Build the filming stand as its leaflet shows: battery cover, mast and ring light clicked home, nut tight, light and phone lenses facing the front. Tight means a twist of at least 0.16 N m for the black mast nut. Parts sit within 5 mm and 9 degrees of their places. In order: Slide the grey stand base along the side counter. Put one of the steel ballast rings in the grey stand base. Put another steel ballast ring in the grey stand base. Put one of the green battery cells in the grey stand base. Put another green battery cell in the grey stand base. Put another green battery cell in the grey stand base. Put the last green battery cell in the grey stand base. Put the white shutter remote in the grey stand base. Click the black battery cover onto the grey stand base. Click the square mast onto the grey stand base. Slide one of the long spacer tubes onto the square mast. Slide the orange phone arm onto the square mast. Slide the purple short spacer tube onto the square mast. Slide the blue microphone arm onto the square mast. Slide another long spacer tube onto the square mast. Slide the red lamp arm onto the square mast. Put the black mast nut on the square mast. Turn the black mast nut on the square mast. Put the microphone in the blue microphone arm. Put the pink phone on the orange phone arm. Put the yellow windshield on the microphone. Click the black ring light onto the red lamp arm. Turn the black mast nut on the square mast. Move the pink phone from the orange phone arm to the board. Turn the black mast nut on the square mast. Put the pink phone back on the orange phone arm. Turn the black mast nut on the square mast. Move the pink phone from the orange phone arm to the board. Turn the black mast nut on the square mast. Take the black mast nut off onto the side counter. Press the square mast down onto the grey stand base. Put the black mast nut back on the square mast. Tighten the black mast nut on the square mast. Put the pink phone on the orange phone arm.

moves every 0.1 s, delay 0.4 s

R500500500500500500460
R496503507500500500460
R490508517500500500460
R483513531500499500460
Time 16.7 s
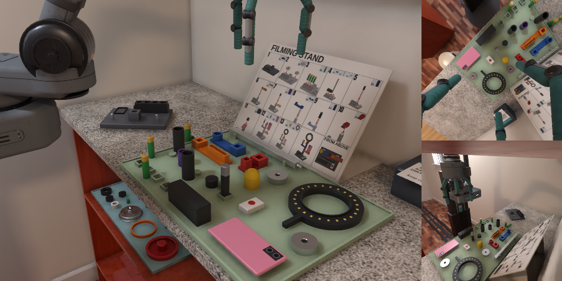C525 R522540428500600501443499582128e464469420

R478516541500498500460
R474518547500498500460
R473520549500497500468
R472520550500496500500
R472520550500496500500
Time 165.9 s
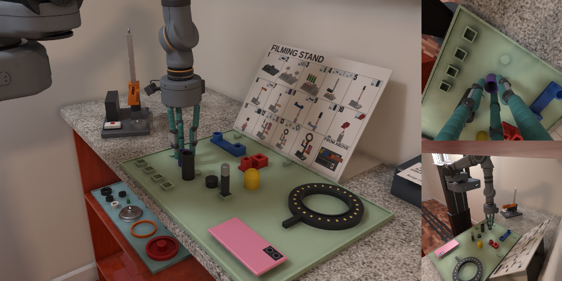C525 R480614476500600500469500595031e472482465

R500488500
hold
hold
R500500500
hold
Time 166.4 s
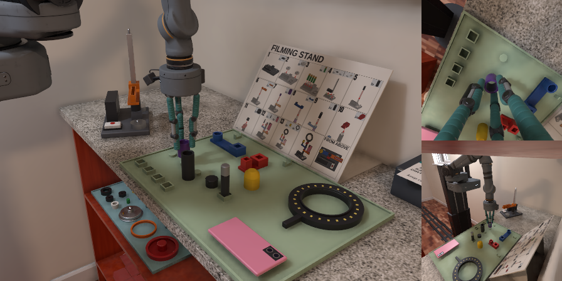C525 R480606476500600500469500595031e470475463

R499497501
R497487504
R494474509500501500500
R489463520
R483457529499501500500
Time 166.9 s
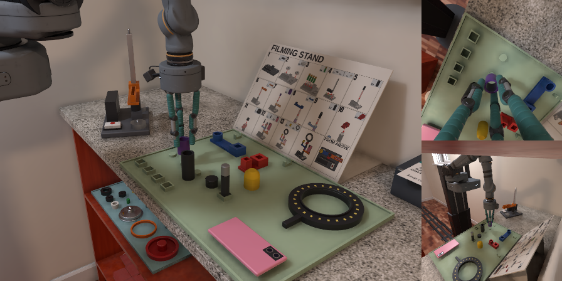C525 R480604476500600500469500595031e470474463

R479455536499502501500
R477456539500503501500
R476457541500503501500
R476458541500503501500
R476459543500503501500
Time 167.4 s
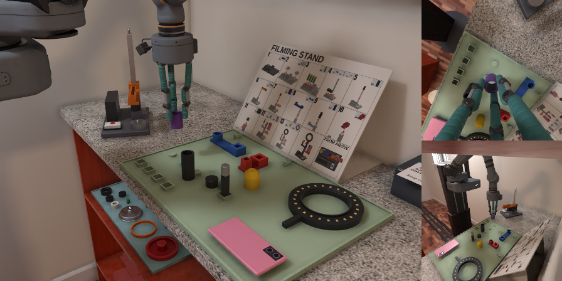C525 R473585487500600500471500596031e459459463

R475460544500503500500
R475461544499503500500
R474461544499503500500
R474462545500503500500
R474464545500503500500
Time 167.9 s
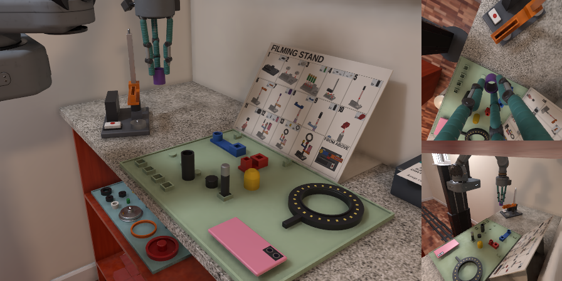C525 R458560512499600500477499597031e447450467

R474465546500503500500
R473467547500503500500
R473473546
R475481542500502500500e486514533
R482497531
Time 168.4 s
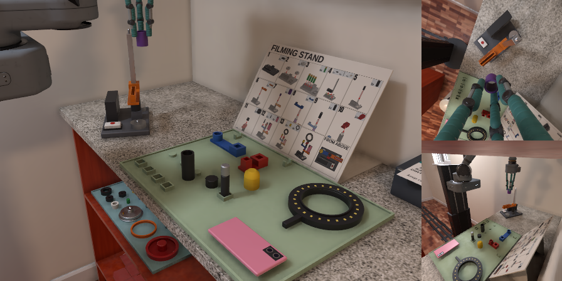C525 R444540535499600500482500598031e438448478

R490510517
R497511507
hold
R500500500
hold
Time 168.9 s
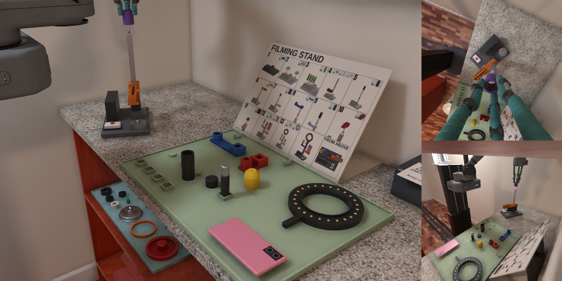C525 R435535551499600499484501599031e432454494

hold
hold
R500506500
R500511500501500500500
R500513501
